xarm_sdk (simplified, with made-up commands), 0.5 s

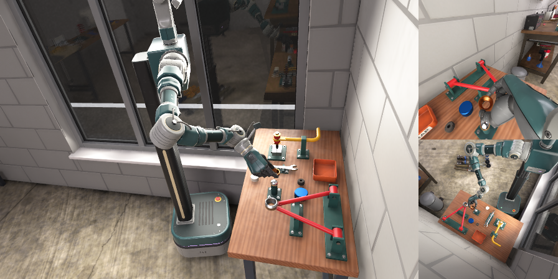R 436 -434 162, 63 8 -77, 11 -99 0, 21, tips 15 21 124, 15 69 125, 6 45 63, -10 43 56, -22 42 51. Base. Camera 288 -1335 1010, -8 81 -58, 99 0 -14
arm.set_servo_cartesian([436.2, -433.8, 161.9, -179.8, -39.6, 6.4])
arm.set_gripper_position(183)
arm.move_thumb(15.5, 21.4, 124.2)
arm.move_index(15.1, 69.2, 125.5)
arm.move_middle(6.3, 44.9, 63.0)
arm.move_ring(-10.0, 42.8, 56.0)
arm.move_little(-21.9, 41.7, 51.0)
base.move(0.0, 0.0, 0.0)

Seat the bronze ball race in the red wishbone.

arm.set_servo_cartesian([411.8, -467.4, 159.6, -179.8, -39.6, 6.0])
arm.set_gripper_position(45)
arm.move_thumb(16.3, 28.8, 123.1)
arm.move_index(16.2, 61.3, 124.0)
arm.move_middle(6.2, 45.0, 63.0)
arm.move_ring(-10.1, 43.0, 55.6)
arm.move_little(-21.5, 41.8, 51.1)
base.move(-0.1, 0.0, 0.0)
